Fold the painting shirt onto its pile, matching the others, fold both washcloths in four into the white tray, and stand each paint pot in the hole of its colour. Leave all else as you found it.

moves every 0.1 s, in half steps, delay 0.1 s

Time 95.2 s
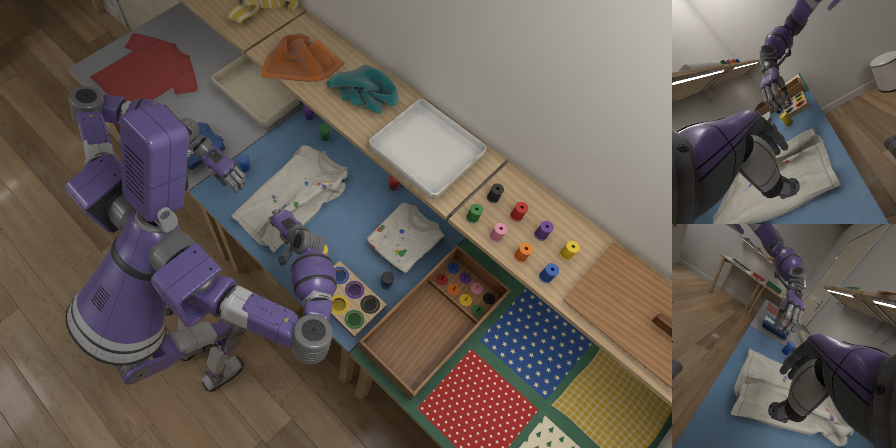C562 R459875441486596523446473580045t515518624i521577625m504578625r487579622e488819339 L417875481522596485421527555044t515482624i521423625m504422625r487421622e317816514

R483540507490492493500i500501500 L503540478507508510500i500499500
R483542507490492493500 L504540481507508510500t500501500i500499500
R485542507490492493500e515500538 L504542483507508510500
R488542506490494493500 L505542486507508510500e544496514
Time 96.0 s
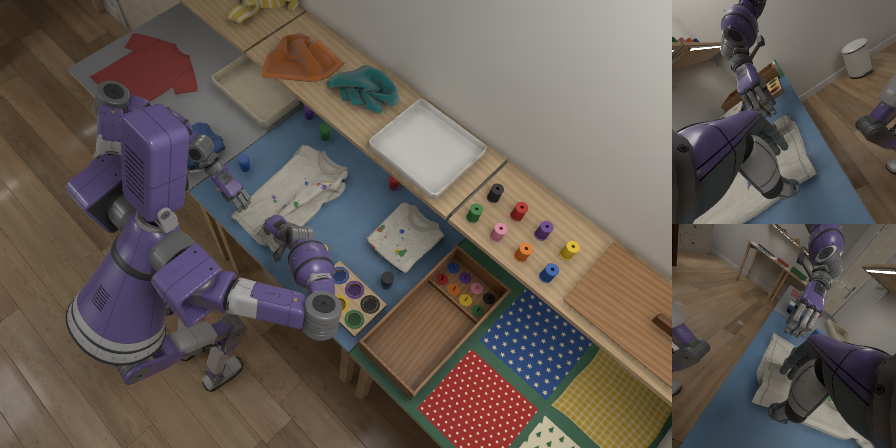C562 R454892443494600507437490577047t515516624i521578625m504577625r487579622e493821355 L418892475508599493425510565047t515484624i521422625m504422625r487421622e334816520

R494546501498498496500 L502544494503502502500
R496544502497498498500 L501544496503502502500
R496536502 L501538496503502502500e513522502
R497528500498498499500 L501528498e507520500
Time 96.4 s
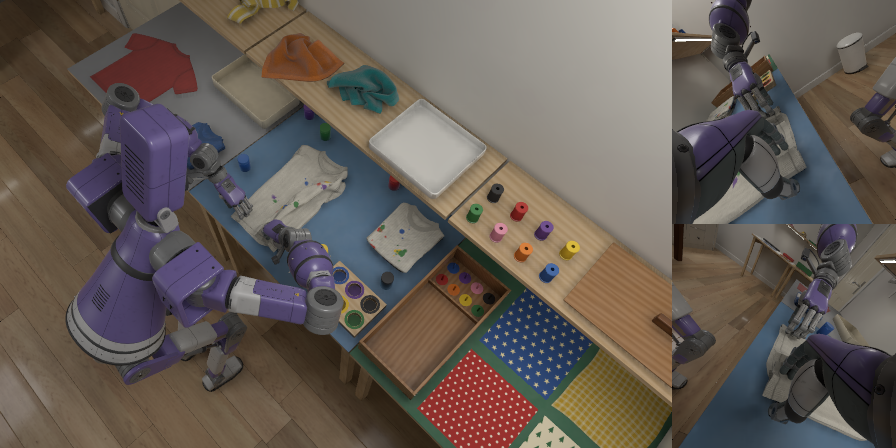C562 R453901443495600505436493576047t515516624i521578625m504577625r487579622e494825359 L419901474506600496425507566047t515484624i521422625m504422625r487421622e340820521

R498516499 L500516500e503512500
R500506500 Le498508499
Rm500501500
L500502500499500502500
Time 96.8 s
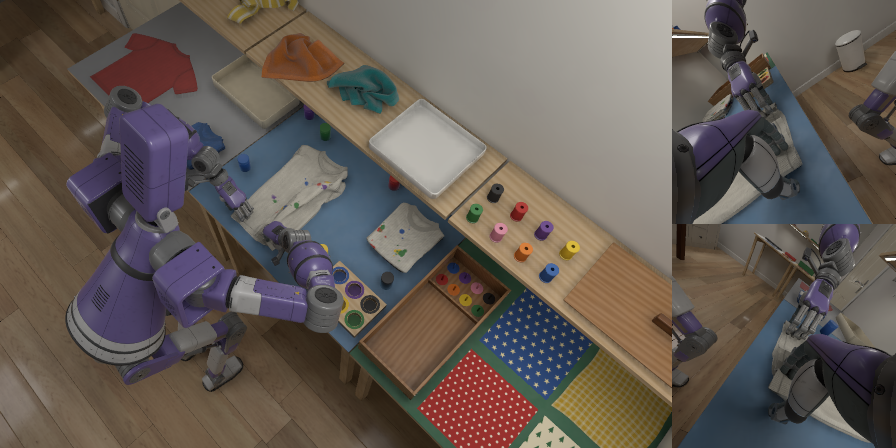C562 R453904443496600505435494576047t515516624i521578625m504577625r487579622e494826361 L419904473505600496425506566047t515484624i521422625m504422625r487421622e341822521

hold
Rm501500500 L500502500
Ri501500500
Rt500500501
hold
Rt500502500i500497500m500498500r500497500 Lt500498500i500502500m500502500r500503500
R500504500t500504499m500499500r500494500 Lt500496500m500501500r500506500
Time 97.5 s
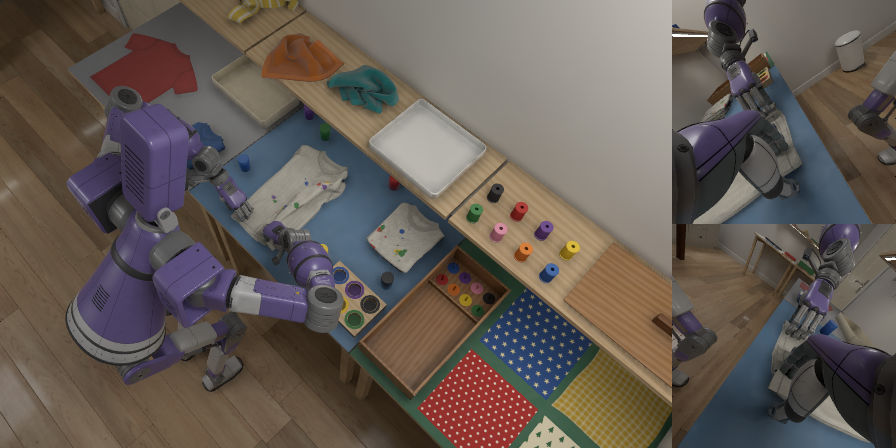C562 R453904443496600505435494576047t515516625i521578625m505578625r487579622e494826361 L419904473504600496425506566047t515484624i521422625m504422625r487421622e341823521

R499504502t500511498i499494499m500497499r500494500 L501502498t501489499i500506500m500503500
R496504502t501521496i499490498m500495499r500495500 L502502497t502479496i500511498m500505499r500504500
R496504502t501521496i499489498m500494499 L503502495t502477495i500512498m500507499r500503500
R498502503t502523493i500486497m500491498r500496500 L502502497t502477493i500514496m500509498r500505500
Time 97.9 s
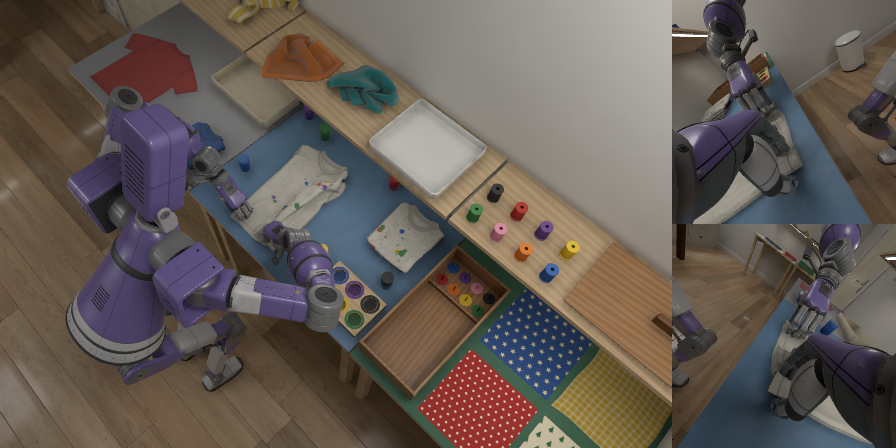C562 R452904444496600505435494576033t515526623i521572624m505575624r488573622e494826362 L419904473504600496425506566033t516475623i521428625m504425625r487427622e341823521

R498500503t501516495i500488498m500491499r500495500 L504500498t501487496i500510498m500508499r500506500
R498500503i500490498m500492499r500494500 L504500498t500493498i500508498m500507499r500506500
R498500503t500505499m500494500r500494500 L505500496t500496500i499506500m500505500r500505500
R498500503t500504500i500494499r500494500 Lr500505500
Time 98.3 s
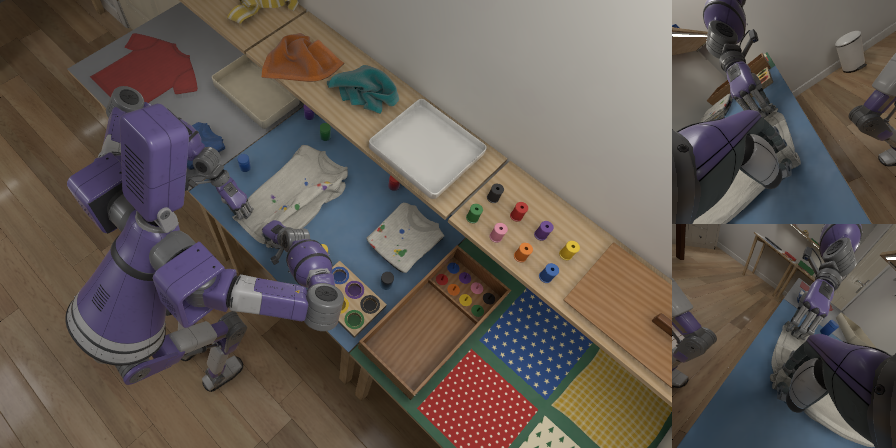C562 R452904444496600505435494576003t517545618i521561623m505565623r488567622e494827362 L419904473504600496425506566004t517456619i521440623m504435623r487433622e342823521

R498502503i500493499m500497500r500495500 L502500497t500493498i500507498m500504499r500505500
R496502502m500497500r500496500 L502500497t500493498i500508498m500504500r500505500
R496502502t500507498i500491498m500496500r500496499 L502500497t500491497i500509497m500504499
R498500503i500491497 L502502497t500490496m500504499r500503500
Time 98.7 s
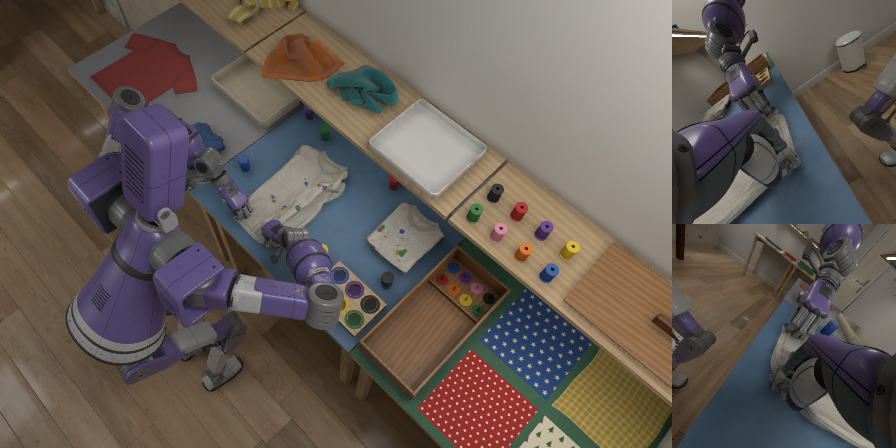C562 R451904445496600505435494576001t517544620i521560624m505560623r488561622e495827363 L420904472504600496425506566001t517456620i521441624m504439623r487440622e343823521

R498502503t501512495i499488496m500495499r500497500 L502502497t501486494i499512496m500505499
R498502503t502517492i499485494m500493498r500497500 L504502498t501483492i499514495m500506498r500502500
R498502503t502518491i499484494 L502500497i499515494m500506498
Ri500483494r500498500 Lt502482491i500516494m500506498r500502500
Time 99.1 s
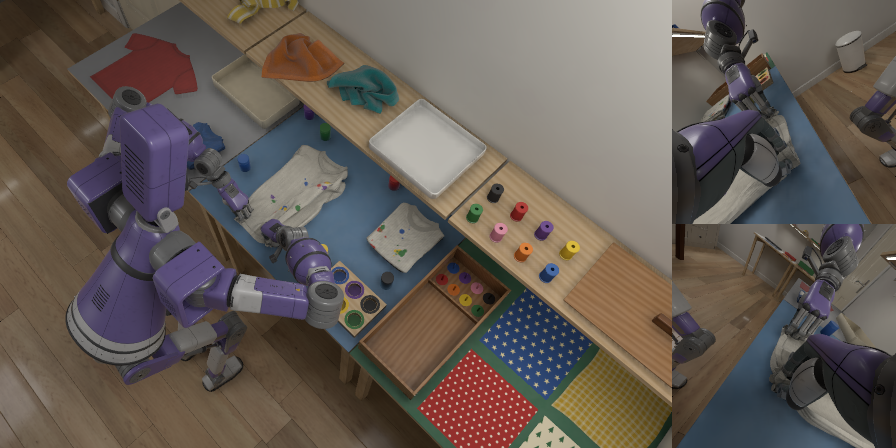C562 R451904445496600505435494576000t517545620i520560624m504558624r488558622e495827364 L421904471504600496425506566000t517456620i520441624m504441624r487442622e344823521

R499502502t502519491m500493497 L501502498t502481491
Rr500498500 Li500517494m501506498
Rt501520490i498482493m500492497 Lm501506498r500501500
Rr500498500 Lt502480490i499518493m501507497r500502500
hold
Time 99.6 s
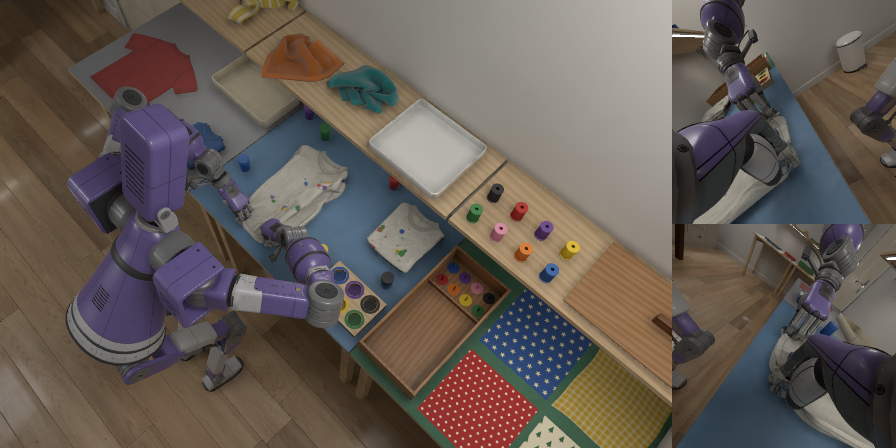C562 R450904446496600505435494576000t517545621i522559625m504558624r488555622e495827364 L421904471504600496425506566000t517455621i520441625m504443624r487444622e344824521

Rt502521490 Li500518493
Rm501492497
R500500500r500499500 L500500503
R502488501i499481492r500498500 L503488507
R504472505t502521489i499480492m500491496 L505472511500500497500
R503452510502500501500e502478494 L507452517498500496500t501479490m500507498r500501500
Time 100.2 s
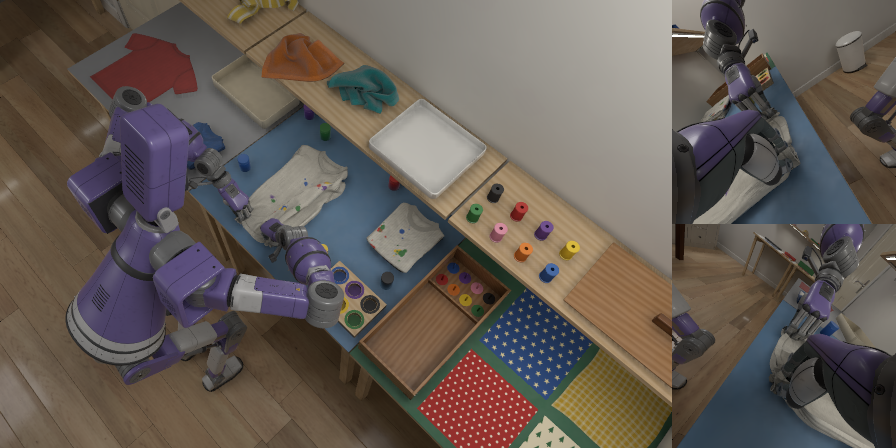C562 R450903446496600505435494576000t517545621i521560625m504558625r487554622e495827364 L421903471504600496425506566000t518455621i522441625m504443624r487446622e344823521

R504438512503500502500e502470494 L508438523i498519493
R506432512505500503500t501522489e501470488 L511430523497500498500
R507432510 L510432520497500498500t501478489i499520492m500507497r500501500
R507430510502500504500 L510432517497500498500i500521492m501507497r500502500
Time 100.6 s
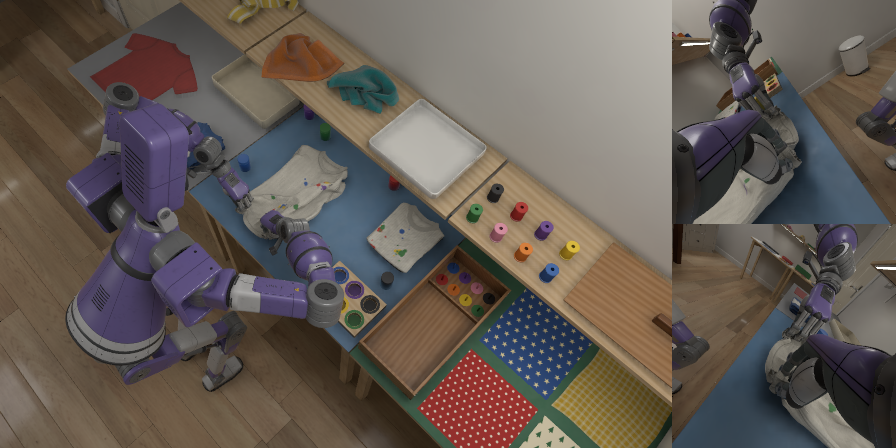C562 R451892448495600507435491576000t518545621i523559626m503557625r487553622e495821363 L423892475507600494425509566000t517455621i520441626m504444624r487446622e339818521

R510430510501500506500m501490496 L510430517496500499500e487474498
R513432509501500506500r500499500 L510430514496500499500m501507497e490476497
R515430510501502506500 L511430515494500498500e492478497
R513428512501502506500i497479492 L510430514493500500500t501477488
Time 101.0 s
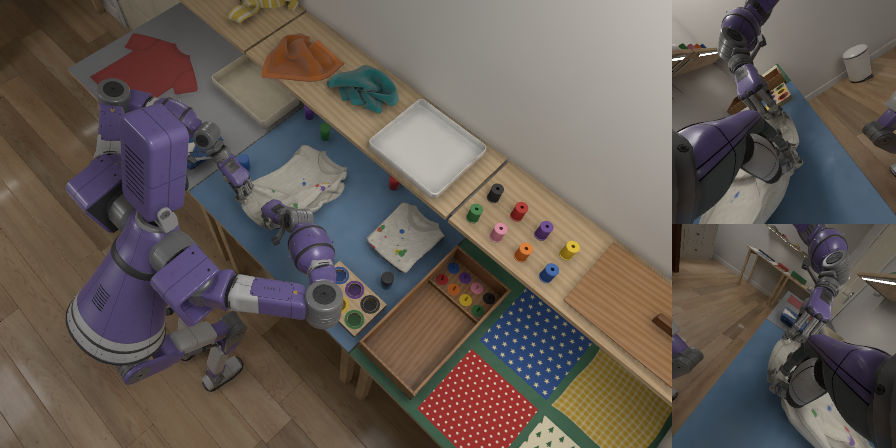C562 R453878450492599508435489576000t518545621i523559626m504557625r487553622e495817360 L425878478508599491426512566000t518455621i525442626m505445624r487448622e336814520

R512430511500500507500t501523488 L511430513494500501500
R511430508 L509430511494500501500r500501500
R513430506499500504500t501524488m501490495r500499499 L507430510494500501500m500508496
R510430507501500506500i495480491 L504430508496500499500
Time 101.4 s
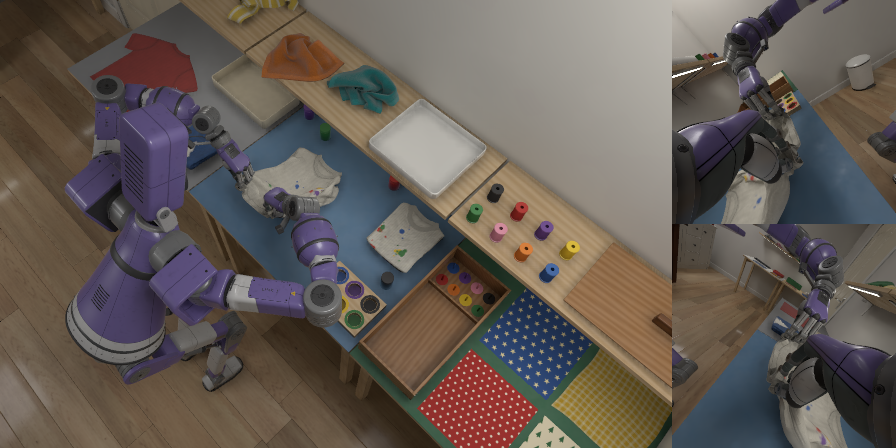C562 R456863452488599508436486576000t518544622i525558626m504557625r487552622e494813360 L427863481508599487426514565000t518455621i525442626m505445624r487448622e335810520

R507428505500500507500e500476500 L504428505496500499500e498476496
R503430500e497472500 L502430501494500501500e498470496
R500428497499500504500e497474498 L498428499494500501500
R496426495499500504500e497476498 L495426497494500501500
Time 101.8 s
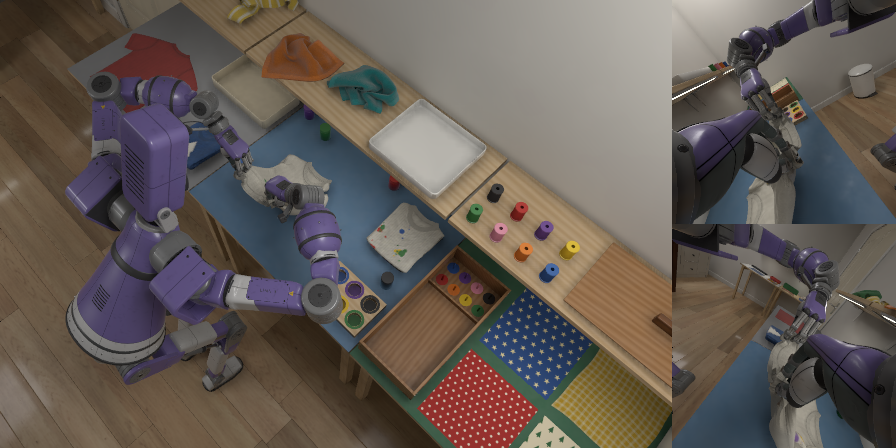C562 R457849453484598508437484576000t517545622i520559626m504557625r487551621e494808360 L428849482508598484426517565000t518455621i525442626m504446624r487449622e335806519

R493426490498500506500i500479491e496476499 L490428493
R489426487e495476497 L487426491496500502500
R488428486498500503500e495476497 L485428487496500502500
R484430484498500503500e493472495 L484430484496500502500
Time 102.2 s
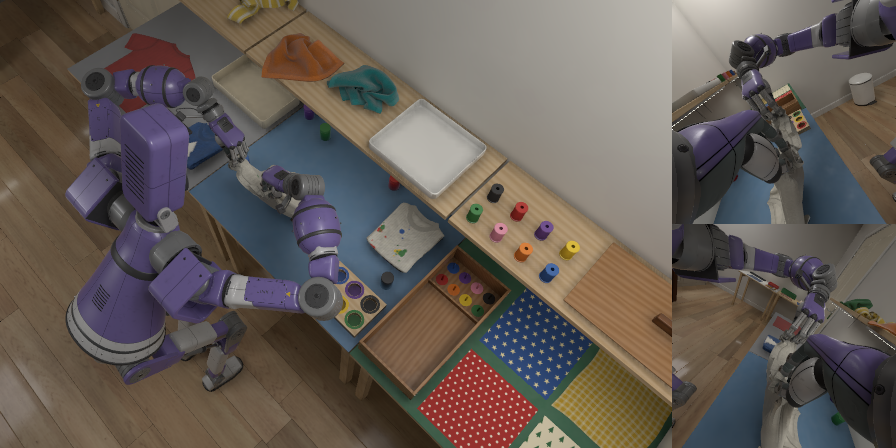C562 R455833451481598507437482576000t519544622i525559626m504557626r487551621e493803359 L426833481507598481425518564000t518455621i525442626m504446624r487449622e334800518

R484432481498500506500m500489495 L481432482496500502500e497492498
R481436479 L480436480494500501500e498498499
R481442479499500504500 L478442482494500501500e500502500
R476446478497500505500e498494499 L476446478495500504500e500498500
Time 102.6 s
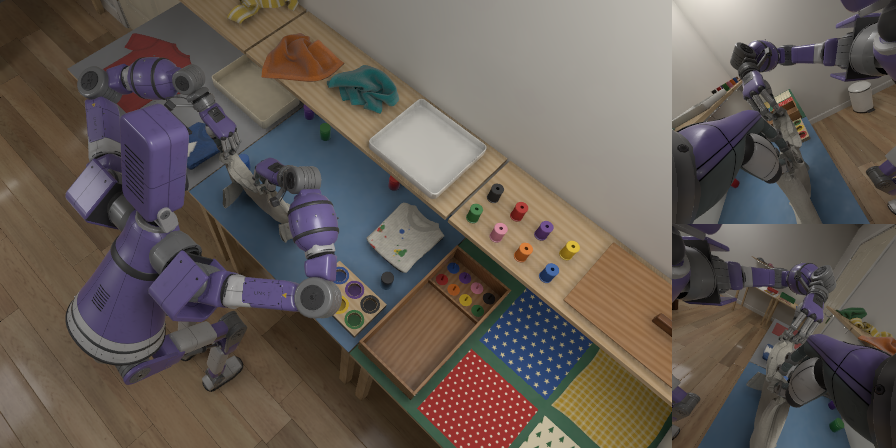C562 R452819447478597507438481576000t519544622i527558626m503558626r487551621e492798358 L422819477506597478425519563000t518455621i525442626m504446624r487449622e333798517

R474450474495500507500r500499500e500498503 L474450474494500505500e501496498
R468454470493500507500e502502501 L469454468493500507500e498496499
R462456463493500507500t500525487e498498496 L463456462494500505500e497500500
R457460457494500505500e497498493 L457460457495500507500e496502499
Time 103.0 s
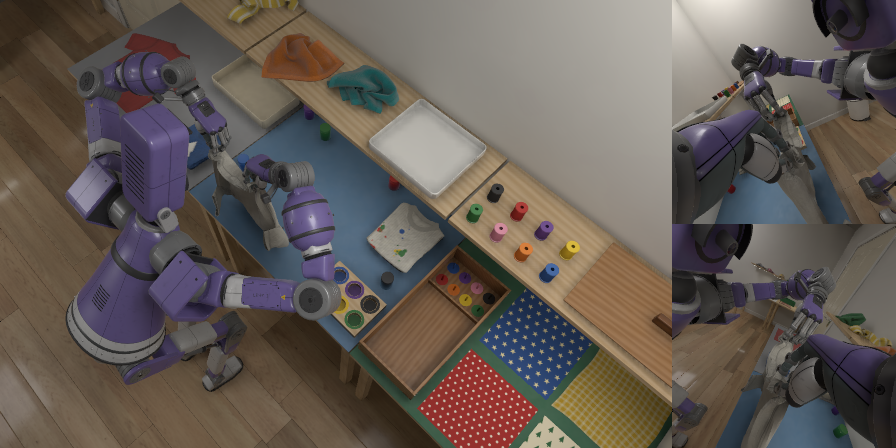C562 R446809442475597504439481577000t519544622i527558626m503557626r487550621e492797357 L416809472504597474424520562000t518455621i525442626m504446624r487449622e333797517

R455462456494500505500e499500492 L455464456495500507500
R462470461495500507500 L461470462494500505500e492498497
R470480469497500505500 L470478469495500504500e497504500
R483490483 L483490483
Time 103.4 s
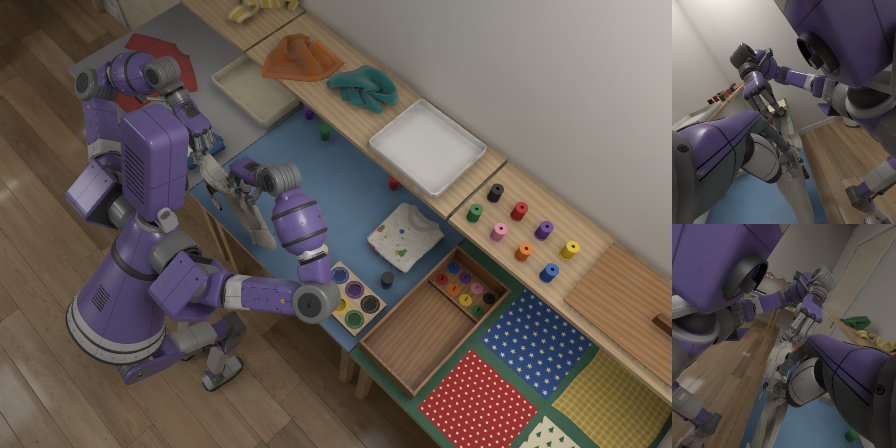C562 R438801433471596500440482578000t519544622i527558626m503557626r487550621e491796356 L408801463500596471424519562000t518455621i525442626m504446624r487449622e331797516

hold
hold
hold
hold
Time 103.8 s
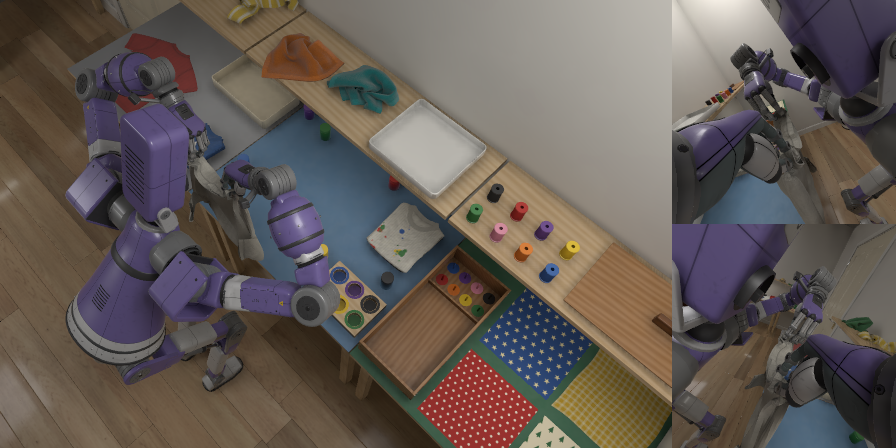C562 R435800431470595499440482578000t519544622i527558626m503557626r487550621e491796355 L405800461499595470423519561000t518455621i525442626m504446624r487449622e331798517

hold
hold
hold
hold
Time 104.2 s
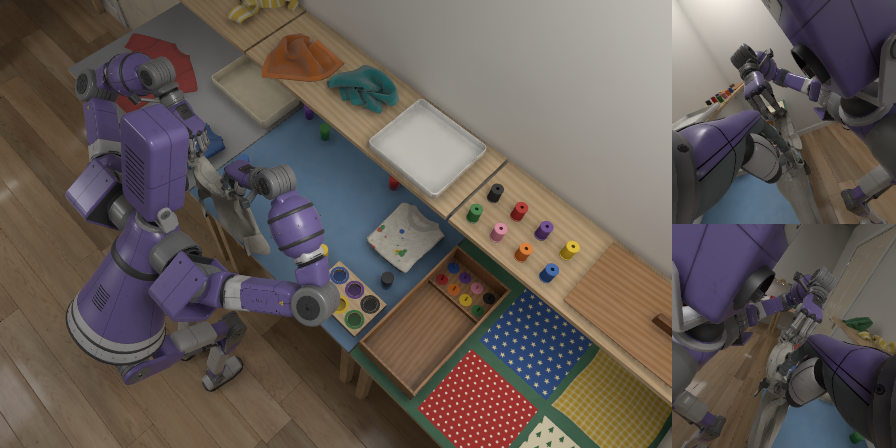C562 R435800431470595499440482578000t519544622i527558626m503557626r487550621e491796355 L405800461499595470423519561000t518455621i525442626m504446624r487449622e331798517

hold
hold
hold
hold
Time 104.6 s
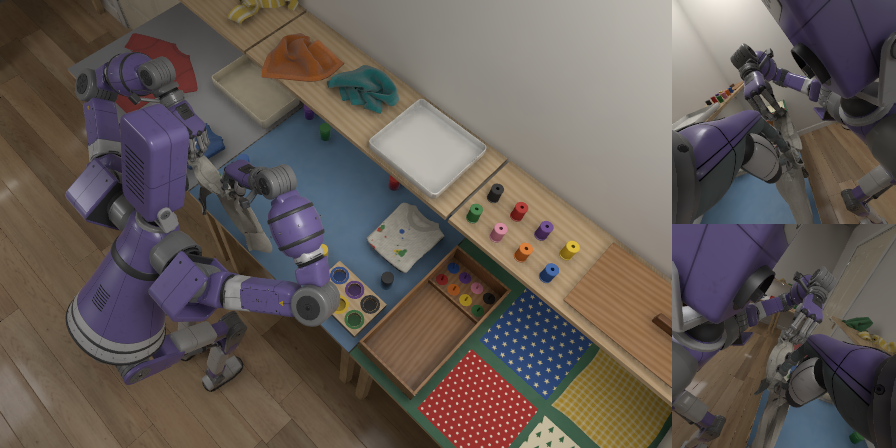C562 R435800431470595499440482578000t519544622i527558626m503557626r487550621e491796355 L405800461499595470423519561000t518455621i525442626m504446624r487449622e331798517

hold
hold
hold
hold
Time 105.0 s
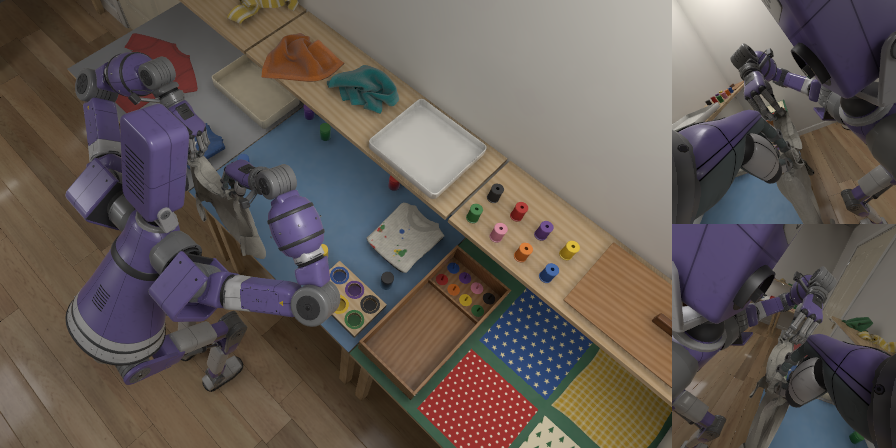C562 R435800431470595499440482578000t519544622i527558626m503557626r487550621e491796355 L405800461499595470423519561000t518455621i525442626m504446624r487449622e331798517

hold
hold
hold
hold
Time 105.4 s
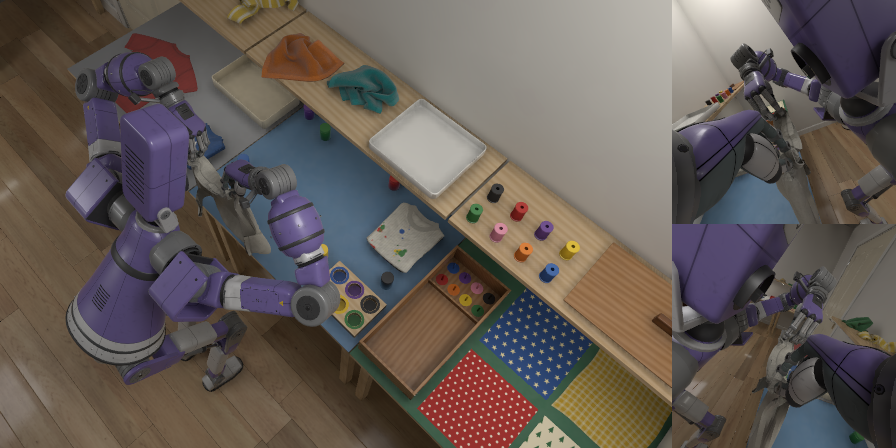C562 R435800431470595499440482578000t519544622i527558626m503557626r487550621e491796355 L405800461499595470423519561000t518455621i525442626m504446624r487449622e331798517

hold
hold
hold
hold
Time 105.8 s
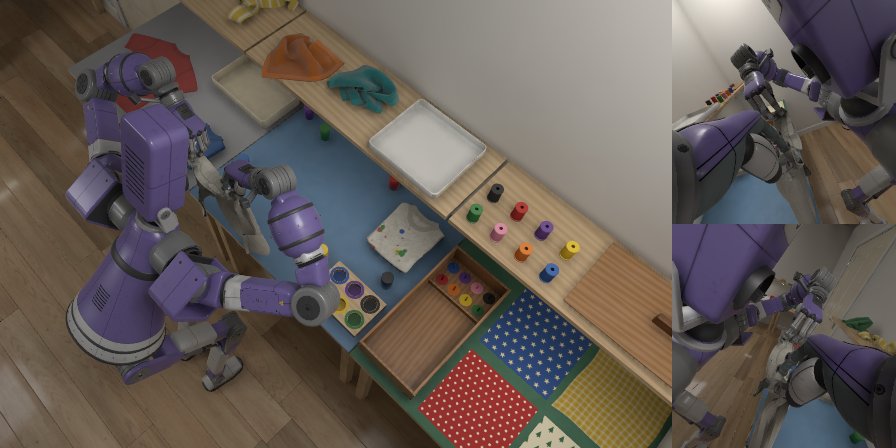C562 R435800431470595499440482578000t519544622i527558626m503557626r487550621e491796355 L405800461499595470423519561000t518455621i525442626m504446624r487449622e331798517

hold
R496518495 L495518497
R493536493 L493536493
R495554494 L495554494
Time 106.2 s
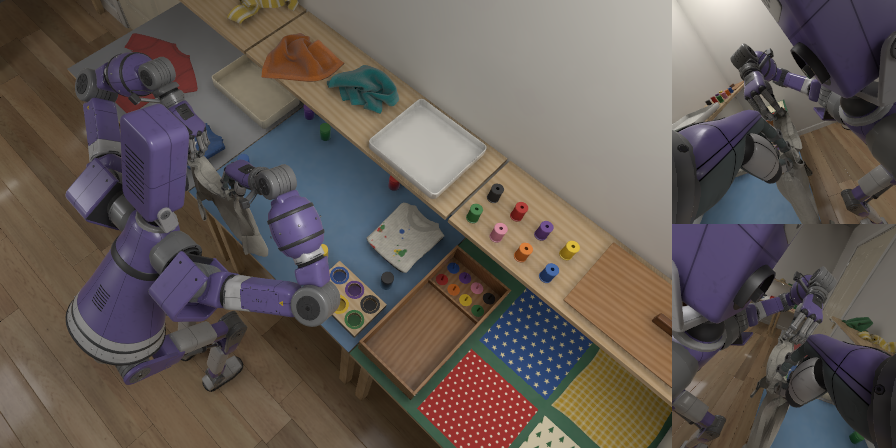C562 R435801430470595499440482578000t519544622i527558626m503557626r487550621e491796354 L405801460499595470423519561000t518455621i525442626m504446624r487449622e331798517

R500558500501500498500 L500556500501500498500
R515556513503500495500 L514554515505500496500
R529548528507500493500 L528548530507500493500
R545542544507500493500 L544544546507500493500
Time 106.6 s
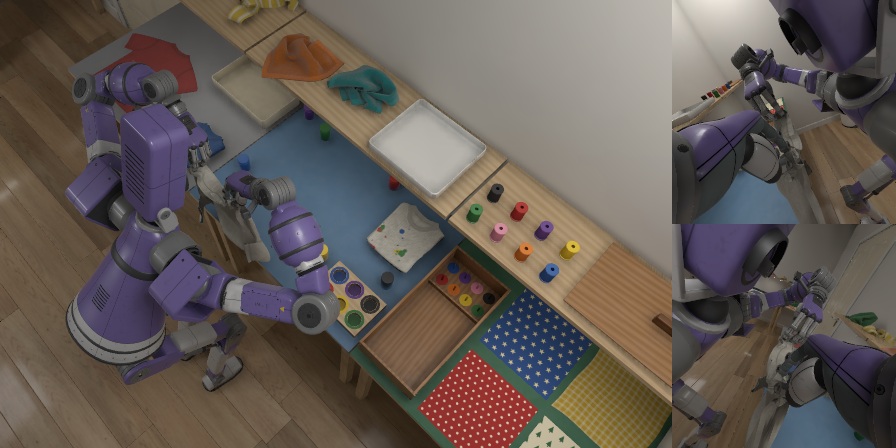C562 R435812431471596500440482578000t519544622i527558626m503557626r487550621e491802351 L405812461500596471423519562000t518455621i525442626m504446624r487449622e327803517

R555538554507500493500e508510520 L554540556507500493500e519512508
R561538559507500493500 L559538559507500493500e526508509
R560538557507500493500 L559536559507500493500
R557542555507500493500 L555540557507500493500
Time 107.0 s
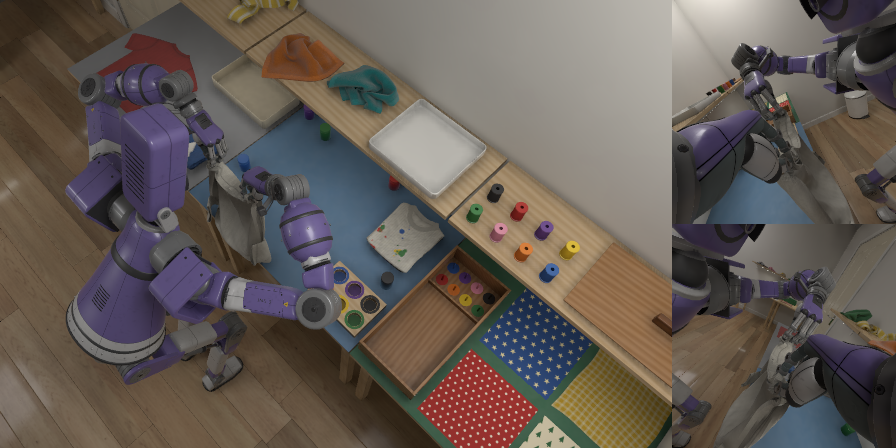C562 R446820441476597505439480577000t519544622i527558626m503557626r487550621e493805355 L416820471505597476425519563000t518455621i525442626m504446624r487449622e331806518

R551542549506500492500 L549544552507500493500
R547546544507500490500 L544548546509500491500
R544548541509500491500 L540550543509500491500
R541552539509500491500e504516515 L539550542507500493500e517518504
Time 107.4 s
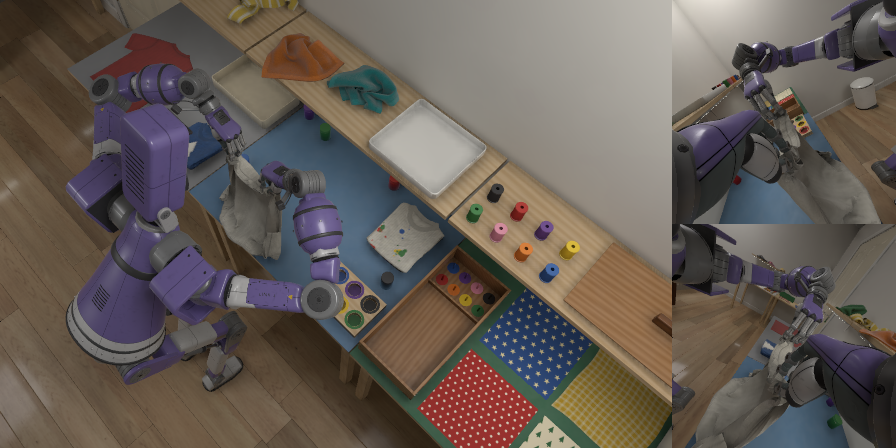C562 R457829451481598509438480576000t519544622i527558626m503557626r487550621e494809361 L426829482509598480426520564000t518455621i525442626m504446624r487449622e337810520

R541554539507502493500 L540552541507500493500e515512503
R541554539507502493500 L538554539509500491500e518514503
R539554538507500493500 L538554539509498491500
R539556535507500493500 L537556538507500493500
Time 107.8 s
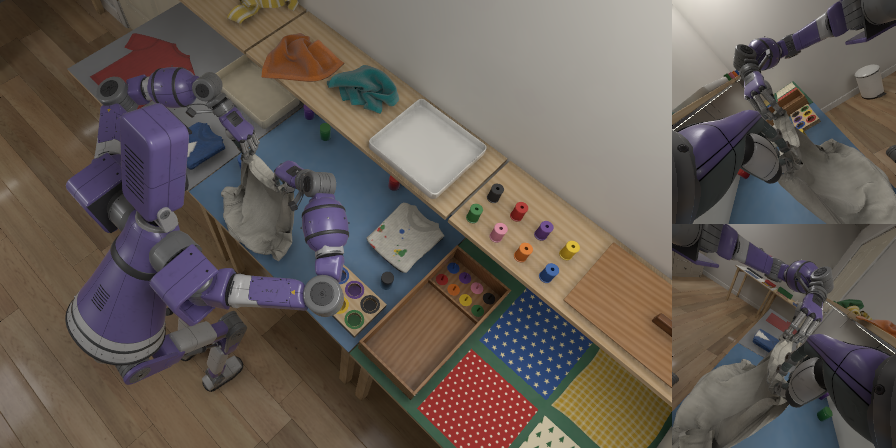C562 R466840460486598515437479575000t519544622i527558626m503557626r487550621e495812364 L435840491515598486427521565000t518455621i525442626m504446624r487449622e340813521

R539558535509500491500 L537556538507500493500
R540558536509500491500 L535558540507500493500
R539558538509500491500 L538558539506500492500
R539558538507500493500 L538558539507500493500
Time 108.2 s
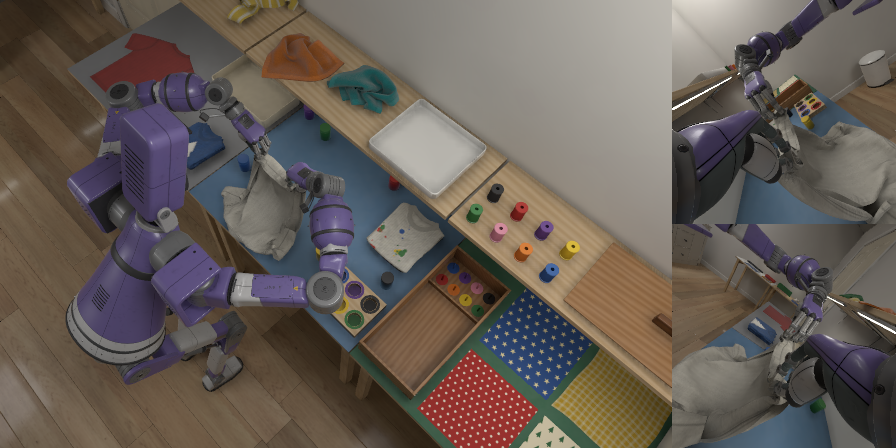C562 R474852467491598520436479573000t519544622i527558626m503557626r487550621e496818369 L442851499519598490428521566000t518454621i525442626m504446624r487449622e345819521

R539558538506500492500 L538558539509498491500
R539556535506500492500e499520529 L537556538509498491500e526522499
R538554537509502491500 L535556540509500491500e528522498
R539554535509502491500 L537556538509500491500e530524496
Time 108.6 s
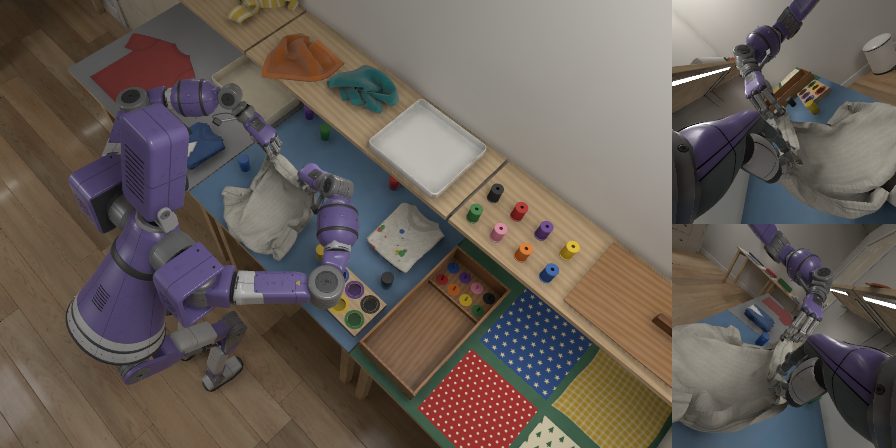C562 R482864475495597524434479572000t519544622i527558626m503557626r487550621e496823375 L450863507525597495429522567000t518454621i525442626m504446624r487449622e350825521

R538556537509500491500 L537556538509500491500
R538556537509500491500 L535556537509500491500
R538556537509500491500 L537556538509500491500
R539556535509500491500 L537556538509500491500
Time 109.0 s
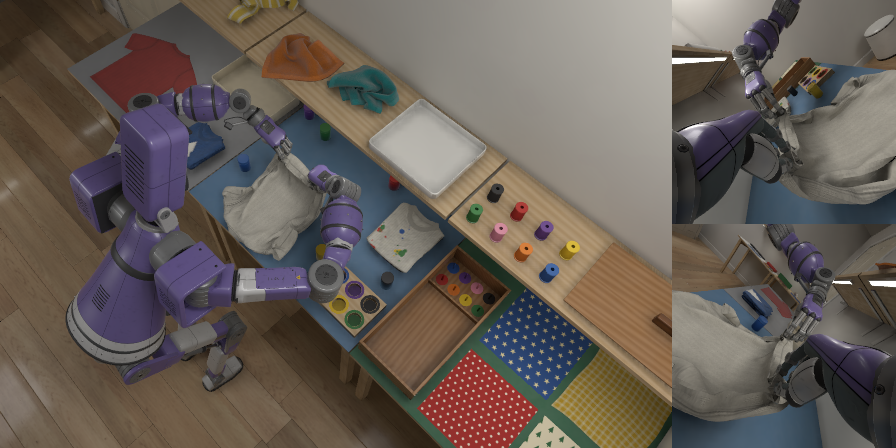C562 R492877484502595531433478571000t519544622i527558626m503557626r487550621e494832383 L459877516531595501431522568000t518454621i525442626m504446624r487449622e359832519

R539556535509500491500 L537556538509500491500
R539558535509502491500 L537558538509498491500
R538560537509502491500 L537558538509498491500
R538558537509500491500 L537556538509500491500
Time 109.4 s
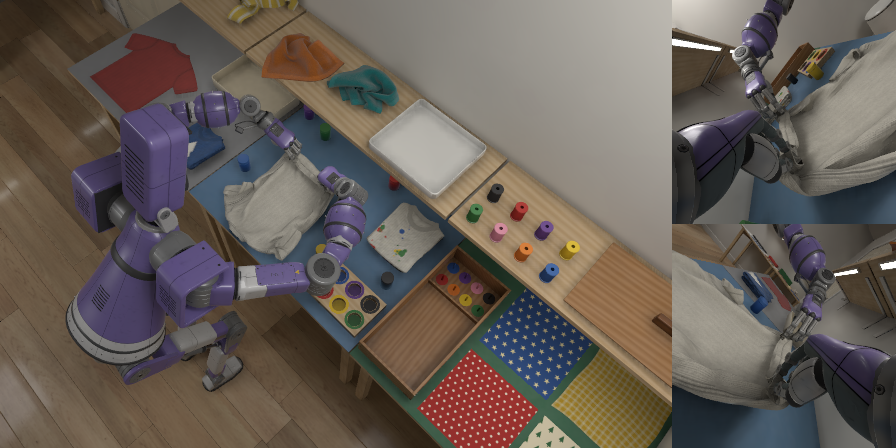C562 R499887490506593535432478570000t519544622i527558626m503557626r487550621e492837389 L466887523536593505432522569000t518454621i525442626m504446624r487449622e365838517

R539556535507500490500e475526556 L535556537510500493500
R534546529506500492500e476518551 L530548531509500494500
R524534522505500493500e478514541 L521534525506498495500
R512520511e485508524 L511518513
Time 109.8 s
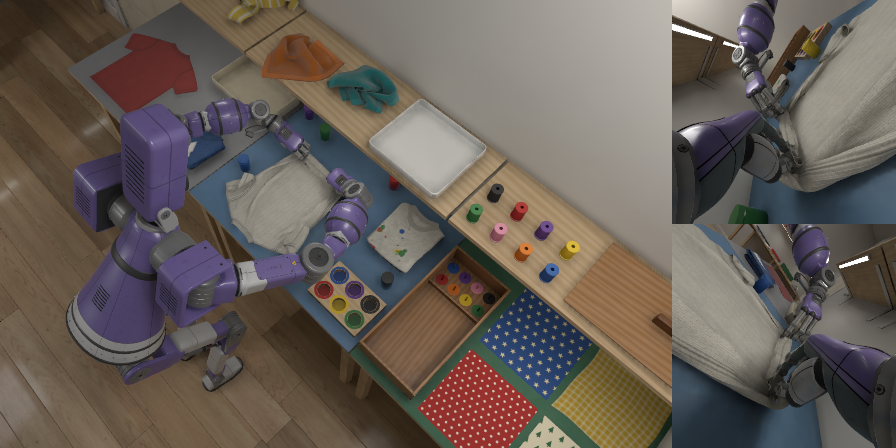C562 R507898497511591540431478569000t519544622i527558626m503557626r487550621e487843401 L473898531541591510433522571000t518454621i525442626m504446624r487449622e376844512

L504508505
R502500501501502498500
hold
hold
